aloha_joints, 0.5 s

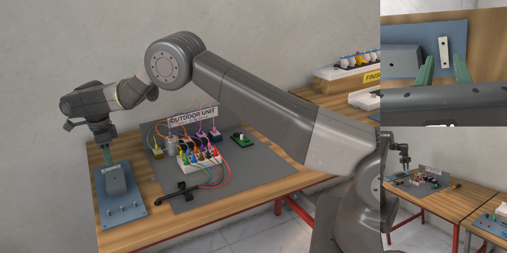R joints 0 73 30 0 76 -49, 800 -69 833, 1 1 -100, 75 -66 0, 32. Torso joints 438. Base. Camera 168 496 1333, 43 -78 -46, -89 -44 -10
[0.007, 1.280, 0.522, 0.006, 1.331, -0.860, 0.29, 0.438, 0.000, 0.000, 0.000]

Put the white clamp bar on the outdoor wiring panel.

[0.005, 1.318, 0.527, -0.007, 1.291, -0.846, 0.29, 0.438, 0.000, 0.000, 0.000]
